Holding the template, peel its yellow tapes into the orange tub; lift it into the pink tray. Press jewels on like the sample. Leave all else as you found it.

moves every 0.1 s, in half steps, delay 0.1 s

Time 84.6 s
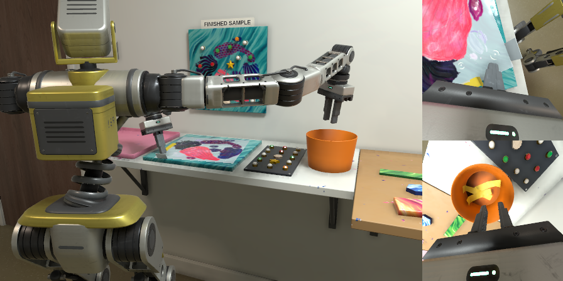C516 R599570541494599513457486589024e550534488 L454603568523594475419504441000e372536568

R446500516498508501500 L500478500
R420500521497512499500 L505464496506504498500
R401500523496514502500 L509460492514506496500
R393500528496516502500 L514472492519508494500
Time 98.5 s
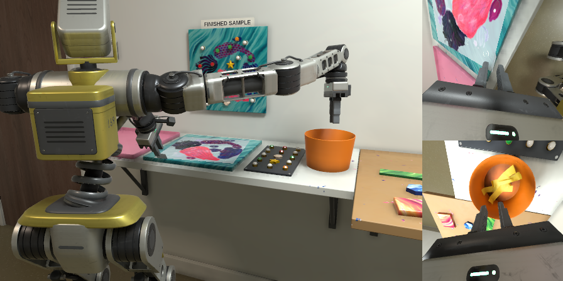C516 R601570535499599486506514599024e549528494 L453597554517582555475557422020e387534565

L504522516
L502516510
hold
hold
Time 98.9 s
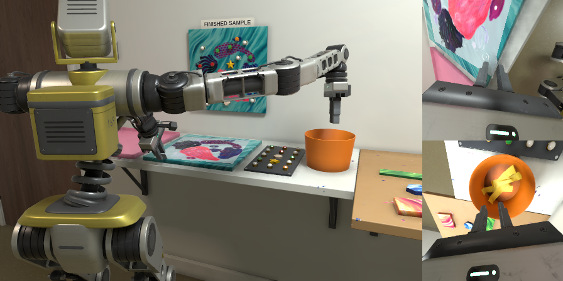C516 R601570535499599486506514599024e549528494 L454601556517582555475557422020e387536565

hold
L500500500500500500480
hold
hold
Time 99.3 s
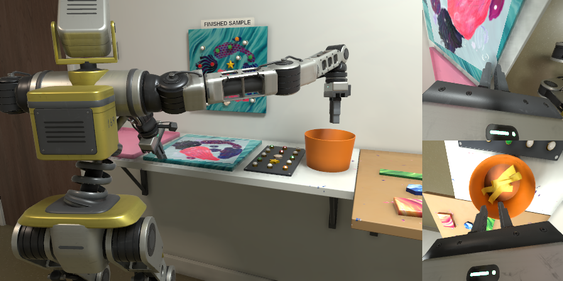C516 R601570535499599486506514599024e549528494 L454601556517582555475557422000e387536565

hold
R495500504 L500494500
R489502509503498501500 L500482500
R478502516503496501500 L496468502
R473502523504494500500 L490456507
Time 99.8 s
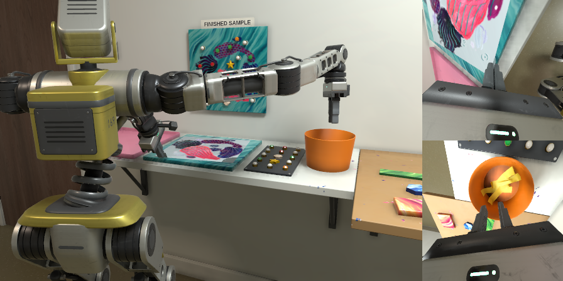C516 R599570536499599487506513599024e550528493 L454600556517582554475557422000e386535565

R464502528504492500500 L468460518502502499500
R461504532504490500500 L442476533
R456504534504490500500 L423490544500502500500
R457506536505490502500 L414498548500504500500
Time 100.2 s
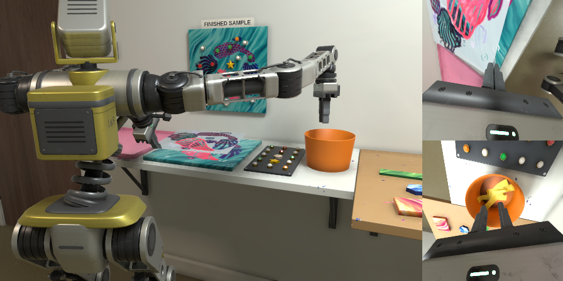C516 R593571542500599490500510599024e550530491 L447593560518582554474557422000e378530567

R457506536505492502500 L412500548
R457504536505492502500 L412500548501502497500
R457504536506490499500 L414500548501502497500
R456504534506490499500 L414500548502502499500e390486471
